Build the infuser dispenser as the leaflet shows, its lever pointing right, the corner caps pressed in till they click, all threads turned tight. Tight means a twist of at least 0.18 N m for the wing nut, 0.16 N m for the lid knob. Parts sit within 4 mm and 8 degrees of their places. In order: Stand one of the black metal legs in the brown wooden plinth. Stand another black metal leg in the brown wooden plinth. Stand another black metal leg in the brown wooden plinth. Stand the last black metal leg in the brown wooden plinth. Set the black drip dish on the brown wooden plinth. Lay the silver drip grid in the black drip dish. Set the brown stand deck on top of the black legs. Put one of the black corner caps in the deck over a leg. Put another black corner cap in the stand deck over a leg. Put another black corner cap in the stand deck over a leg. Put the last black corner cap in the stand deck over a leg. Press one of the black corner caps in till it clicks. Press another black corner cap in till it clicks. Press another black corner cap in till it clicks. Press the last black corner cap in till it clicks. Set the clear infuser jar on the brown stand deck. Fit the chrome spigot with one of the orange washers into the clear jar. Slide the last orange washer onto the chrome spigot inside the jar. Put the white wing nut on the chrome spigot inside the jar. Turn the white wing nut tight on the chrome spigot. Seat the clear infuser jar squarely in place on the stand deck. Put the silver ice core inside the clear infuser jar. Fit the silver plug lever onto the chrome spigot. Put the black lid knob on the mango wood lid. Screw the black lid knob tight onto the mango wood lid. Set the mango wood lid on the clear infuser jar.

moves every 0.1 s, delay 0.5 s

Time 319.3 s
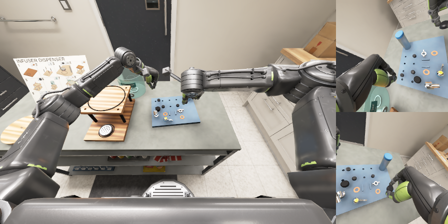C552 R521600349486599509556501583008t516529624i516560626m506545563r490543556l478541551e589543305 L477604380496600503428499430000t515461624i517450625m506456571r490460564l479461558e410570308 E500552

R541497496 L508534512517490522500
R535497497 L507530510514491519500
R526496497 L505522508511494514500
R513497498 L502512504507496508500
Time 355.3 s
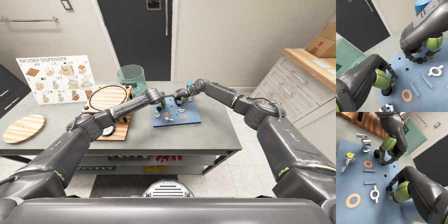C552 R516641381496600502413495549009t515528625i516559626m507545564r490542557l478541552e577576307 L491639378517598505501504400000t516466623i516445624m506455563r490458556l478459552e421590303 E500552

Lt500504500i500497500r500500499
L500502499t500506500i500495500
Lt500513501i499487501m500499503r500501504l501502502
Lt500514501i499485500m500501507l500501503
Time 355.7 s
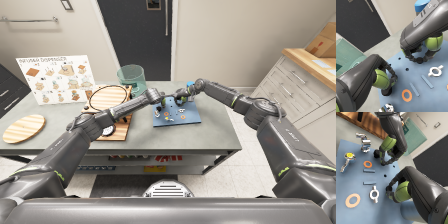C552 R516641381496600502413495549009t515528625i516559626m507545562r490542556l478542551e577576307 L491639378517598505501504400000t516465623i516444625m506456565r490458558l478459553e421590303 E500552

Lt500509501i499490501m500501504l500501503
R500498498 Lt499501500i499497500m500503505r500500502
Lm500501505r500500502l501500502
Lt500498500i500501500m500500505r500500502
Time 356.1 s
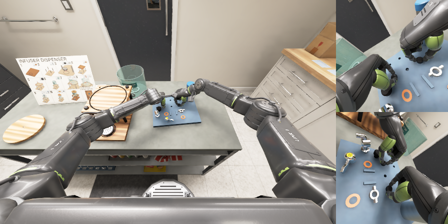C552 R516641381496600502413495549009t515528625i516559626m507545562r489543556l478542551e577576307 L491640378517598504501504400007t516469623i516440625m506455564r490458557l478459552e421590303 E500552

Lm500500502r500500502
Lm500499501r500500502l500500502
L499500499r500500502
L499502499r500500502l500500502
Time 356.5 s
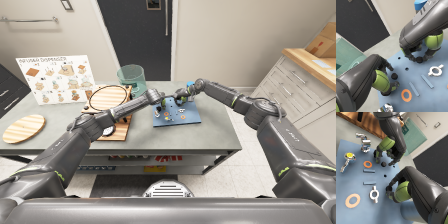C552 R516641380496600502413495549009t515528625i516559626m507545562r489543556l478542551e577576307 L491640378517598505501504400021t515479624i515428625m506458571r490459562l478460556e421590303 E500552

L499504500
L500505500500500499500r500501501
L499503500l501501501
L499502499
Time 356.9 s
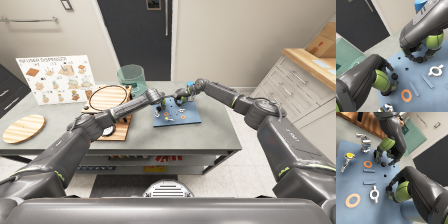C552 R516641380496600502413495549009t515528625i516559626m507545562r489543556l478542551e577576307 L491640378517598505501505400021t515478624i515428625m506457574r490459564l478460558e421590303 E500552

hold
hold
Lt500496500i500505500
hold
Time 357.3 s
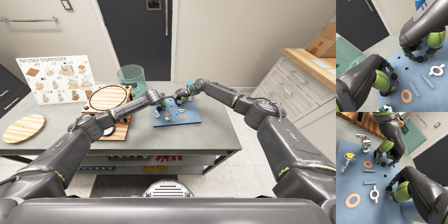C552 R516641380496600503413495549009t515528625i516559626m507545562r489543556l478542551e577576307 L491641379518598505501504400021t515478624i515428625m506457574r490460566l478460559e421591303 E500552

Li500505500
Lt500496500i500505500
Lt500496500i500505500
Lt499501500i500505500
Lt500501500i501505500
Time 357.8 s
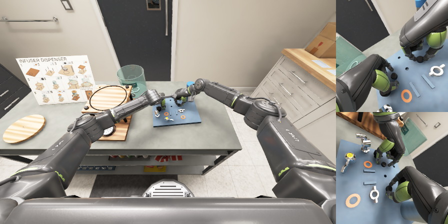C552 R516641381496600503413495549009t515528625i516559626m507545562r489543556l478542551e577576307 L491641379518598504501504400018t515478624i515432625m506457574r490460566l479461560e421591303 E500552

Lt500498499i500503499
Lt500493499i501506498m500500498r500500498l500500499
Lt500489498i501509497m500500497r500500497l500500497
Lt500490498m500500497r500500497l501500497
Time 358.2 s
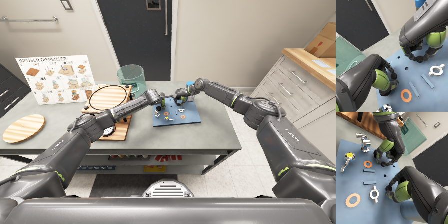C552 R516641381496600502413495549009t515528625i516559626m507545562r489543556l478542551e577576307 L491641379518598504501504400015t515476624i515437626m506456574r490460566l479461560e421591303 E500552

Lt500492499i501509498m500500497r500500497
Lm500500497r500500497l501499497
Li501509497m500500497
Lm500500497r500500497l500500498
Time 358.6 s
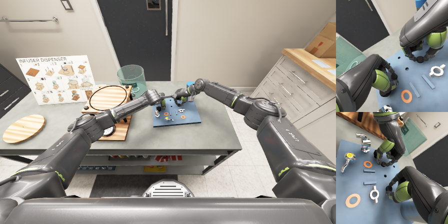C552 R516641380496600502413495549009t515528625i516559626m507545562r489543556l478542551e577576307 L491642379518598504501504400010t516473624i516439625m507456572r490460564l479461558e421591303 E500552

Lm500500497r500499497l500500498
hold
L499500498m500500497r500499498l500499498
L499498498
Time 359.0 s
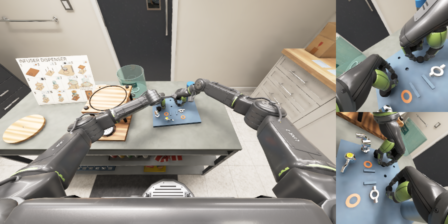C552 R516641380496600502413495549009t515528625i516559626m507545562r489543556l478542551e577576307 L491641379518598505501505400009t515472624i516440625m507456569r490460561l479460555e421591303 E500552

L500496499
L500494499m500499498r500499499l500499499
L500492499500500500500
L499492499
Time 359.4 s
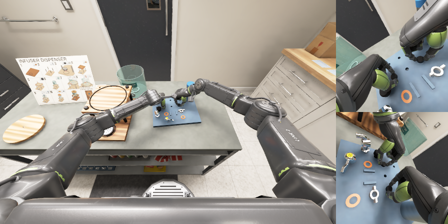C552 R516641380496600502413495549009t515528625i516559626m507545562r489543556l478542551e577576307 L491641379518598505501504400009t516471624i516440625m507456565r490459558l479460552e421591303 E500552

Lt501492498i501508498r499499499l500499499
L500497500
hold
Rt503512497
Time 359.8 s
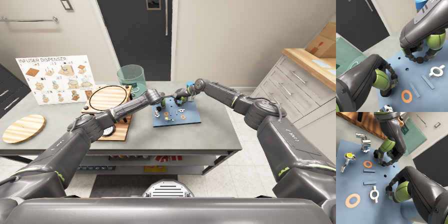C552 R516641380496600502413495549009t515528625i516559626m507545562r489543556l478542551e577576307 L491640379518598504501504400009t515472624i516440625m507455563r490458557l478459551e421590303 E500552

hold
R499494498500501500500 L499496498
R499486498 L499491498
R501480495500505500500t500513497 L499483500500502500500
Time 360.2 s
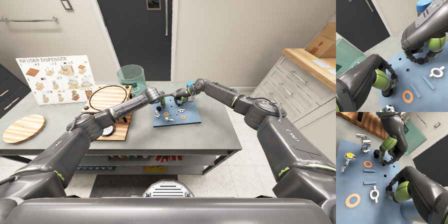C552 R516641380496600502413495549009t515528625i516559626m507545562r489543556l478542551e577576307 L491639379518598504501504400009t515472624i516440625m507455563r490458556l478458551e421590303 E500552

R501478489500513499500 L497476502500504500500
R502478484500520499500 L495470504500507500500e492482507
R501478481500524500500e522484493 L493468505500511500500
R501479480499526501500 L492467507500513500500
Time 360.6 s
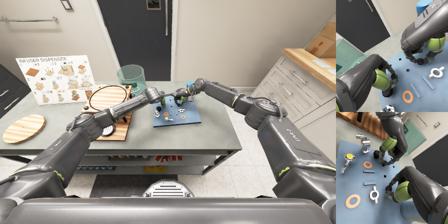C552 R516638380496600503414495550009t517528625i516559626m507545562r489543556l478542551e578575307 L490637379518598504501504400009t515472624i516440625m507455563r490458556l478458551e421589303 E500552

R501479481499528501500 L491467508500514500500
R502479481500528500500 L491466508500514500500
R502478481500528500500 L490466507500514500500
R501478480500528500500 L491466507500514500500
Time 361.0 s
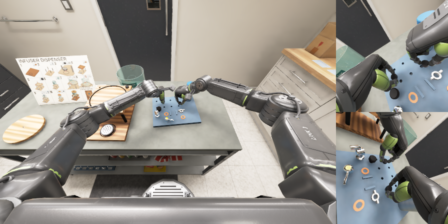C552 R516630375498600504429496570009t516528625i516559626m507545562r489543556l478542551e588567304 L489626381518598502491504401009t515472624i516440625m507455563r490458556l478458551e417583306 E500552

R502478481500528500500 L492465508500514500500
R502479481500528500500 L492466508500513500500
R502479480499528500500e487493509 L492466508500514500500
R501479480499528500500e483491511 L492466507500514500500
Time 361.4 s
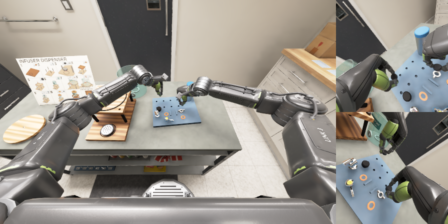C552 R517621367499600504462496592009t516528625i516559626m507545562r489543556l478542551e592565302 L485612384518598499470504405010t515472624i516440625m507455563r490458556l478458551e414575308 E500552

R501479480499528500500t499512497e481487512 L491465507501514500500
R501479480499528500500e479487512 L491465508501514500500
R501479480499527500500e479489511 L492467508500514500500
R501481481499525500500e479486510 L493469507500512500500
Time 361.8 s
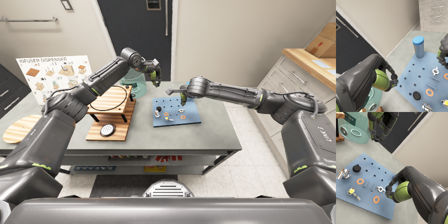C552 R518611358500600505508495600009t516528625i516559626m507545562r489543556l478542551e590563304 L481596388518598494449504414010t515472624i516440625m507455563r490458556l478458551e415567310 E500552

R501485484499520499500e484482508 L494474504500510501500
R501489489499514499500e487483506 L496482502501507501500
L498492500
R500498498499502500500
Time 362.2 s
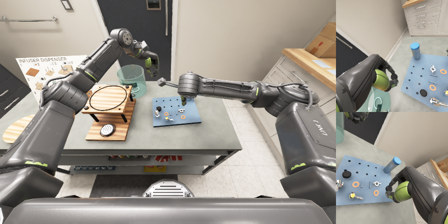C552 R519603351501600505542495591009t515528625i516559626m507545562r489543556l478542551e583558309 L478583392517598491434505425010t515472624i516440625m507455563r490458556l478458551e420558313 E500552

R500498499
hold
hold
hold
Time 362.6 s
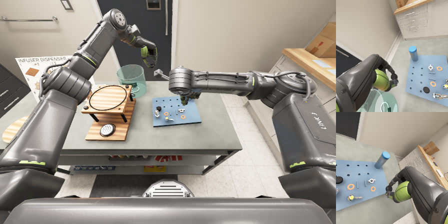C552 R519597347502600505560495580009t515528625i516559626m507545562r489543556l478542551e578551311 L476575393515598490427504432010t515472624i516440625m507455563r490458556l478458551e426551315 E500552

L500499497
hold
hold
hold
B500502500
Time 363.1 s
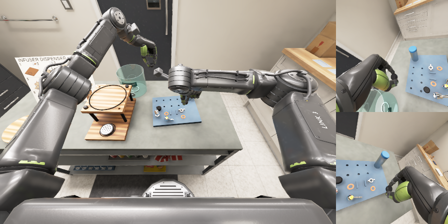C552 R519597347502600504560495580009t515528625i516559626m507545562r489543556l478542551e578551311 L476575393515598490427505432010t515472624i516440625m507455563r490458556l478458551e426550315 E500552

B500508500
B500517500
B500527500
B500535500
B500543500
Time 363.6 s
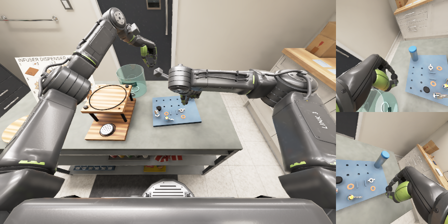C552 R519597347502600504560496580009t515528625i516559626m507545562r489543556l478542551e577551311 L476575393515598490427504432010t515472624i516440625m507455563r490458556l478458551e425551315 E500552

B500550500
B500556500
B500559500
B500561500
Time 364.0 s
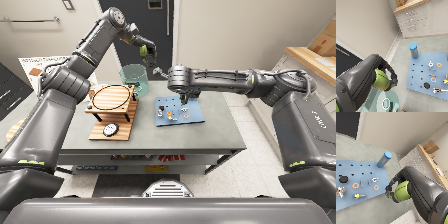C552 R518597347502600504560496580009t515528625i516559626m507545562r489543556l478542551e578551311 L476575393515598490427504432010t515472624i516440625m507455563r490458556l478458551e426551315 E500552

B500562500
B500562499
B500559499
B500556500
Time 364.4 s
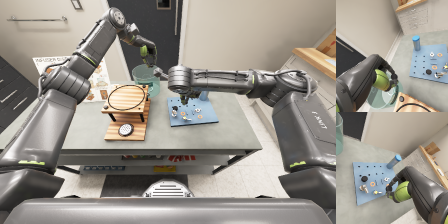C552 R519597347502600504560496580009t515528625i516559626m507545562r489543556l478542551e577551311 L476575393515598490427504432010t515472624i516440625m507455563r490458556l478458551e425551315 E500552

B500551500
B500545500
Rt502512497 B500537500
B500528500
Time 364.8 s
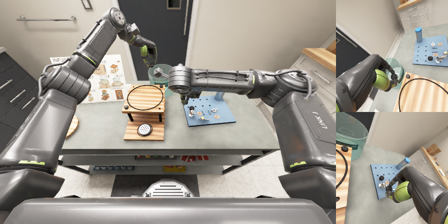C552 R519597347502600504560495580009t515528625i516559626m507545562r489543556l478542551e578551311 L477575393515598490427505432010t515472624i516440625m507455563r490458556l478458551e426551315 E500552

B500519500
B500510500
hold
hold
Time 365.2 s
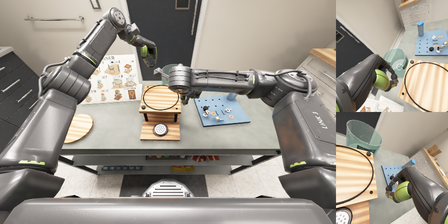C552 R520597347503600504560495580009t515528625i516559626m507545562r489543556l478542551e579551311 L477575393515598490427505432010t515472624i516440625m507455563r490458556l478458551e427551315 E500552

Lt502491498i501507498r500499500
hold
L498499498
Lt501489497i501509497
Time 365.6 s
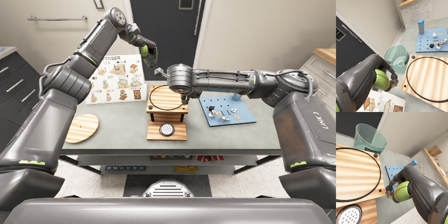C552 R520597347502600504560495580009t516528625i516559626m507545562r489543556l478542551e579551311 L477575393515598490427505432010t515472624i516440625m507455563r490458556l478458551e427551315 E500552

hold
hold
R501500499 L501502498
R499504500 L499518498
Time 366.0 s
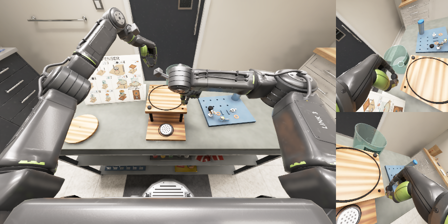C552 R519597347502600504560496580009t516528625i516559626m507545562r489543556l478542551e577551311 L476575393515598490427505432009t516472624i516440625m507455563r490457556l478458551e425551315 E500552

R498510501t500512497e497498502 L497536498501500499500
R497513501e497496502 L496546498
R497512502e496498502 L496545498501500499500
R498512501499500499500e495500502 L497545498501500499500
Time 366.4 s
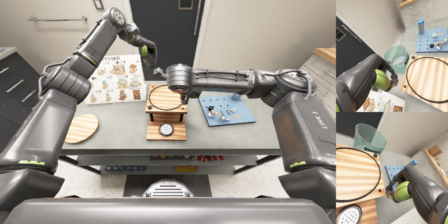C552 R519598347502600504560495580009t516528625i516559626m507545562r489543556l478542551e577551311 L477576393515598491427505432009t516471624i516440625m507455563r490457556l478458551e425551315 E500552

R499510501e494500502 L497542498501500498500
R499506500500500500500e497500501 L499526498
L500508498
hold
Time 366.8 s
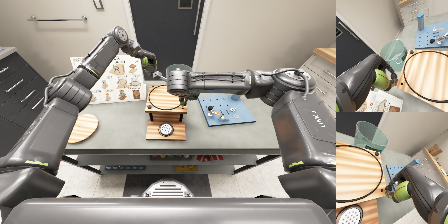C552 R518603348502600504560495580009t516528625i516559626m507545562r489543556l478542551e576550311 L475593393516598491427506432009t516471624i516440625m507455563r490457556l478458551e422562313 E500552

hold
R501499499
Lt500490497
R501500500 L500498499
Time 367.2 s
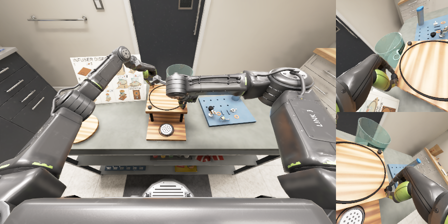C552 R517606348503600503560496580009t516528625i516559626m507545562r489543556l478542551e575550312 L475605393518598492427508432009t516471624i516440625m507455563r490457556l478458551e421569312 E500552

hold
hold
hold
R500504499 L500504498500500501500
R500508499 L500509498
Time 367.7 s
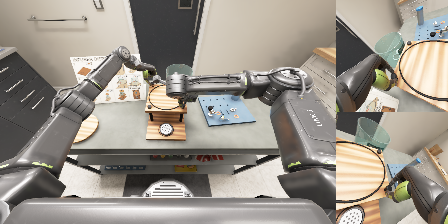C552 R518606348503600503560496580009t516528625i516559626m507545562r489543556l478542551e575550312 L475605393518598492427508432009t516471624i516440625m507455563r490457556l478458551e421569312 E500552

R500510499 L501511498
R500508499 L501508499
hold
R500501499 L500500498
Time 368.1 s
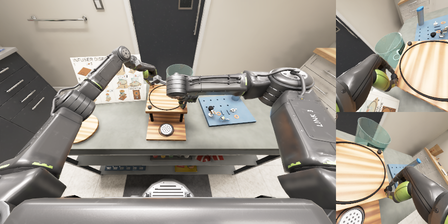C552 R518607349503600503560496580009t516528625i516559626m507545562r489543556l478542551e575550312 L474605393517598492427508432009t516471624i516440625m507455563r490457556l478458551e421569312 E500552

hold
L500500499
hold
hold
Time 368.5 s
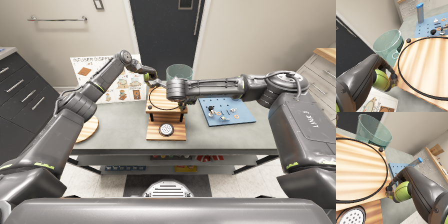C552 R518610349503600503560496580009t515528625i516559626m507545562r489543556l478542551e575552312 L475609393517598492427507432009t516471624i516440625m507455563r490457556l478458551e421570312 E500552

Rt500509497i502491497 Lt500493499i501508498
Rt500503499i501497499 Lt500498500i500503500
Rt500499500i500501500 Lt500501500i500499500
Rt500497500i499503500 Lt500503500i500497500
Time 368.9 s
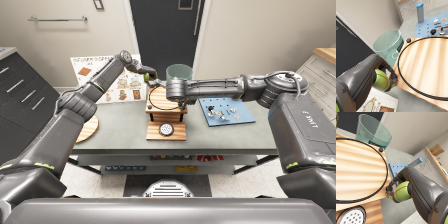C552 R517610349503600503560496580009t515528625i516559626m507545562r489543556l478542551e575552312 L475609393517598492427507432009t516471624i516440625m507455563r490457556l478458551e421570312 E500552

Rt500495500i499505500
Rt500495500i499509499m500499505r500499504l501498502
Ri499506500m500499504l501497503 Lt500502500
Rt500497500i500503500m500499508r500498507l500499504
